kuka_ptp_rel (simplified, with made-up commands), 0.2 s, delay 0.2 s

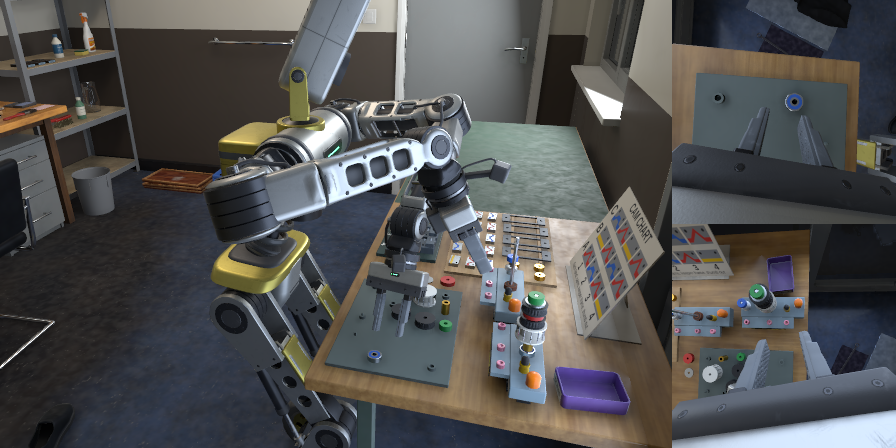R joints 130 67 -113 120 -87 72 38, 448 -252 279, 45 12 -88, 26 -97 0, 38. L joints 102 -12 -120 97 -85 30 9, 287 -194 66, -6 -46 -88, -99 13 0, 37. Torso joints 358. Base. Camera 472 -1044 703, -29 86 -43, 95 32 -2

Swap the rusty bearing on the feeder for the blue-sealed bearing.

L: PTP_REL {A1 -3.09, A2 -1.51, A3 1.38, A4 -3.81, A5 2.45, A6 2.93, A7 -8.13}
L: GRIP(39.7)
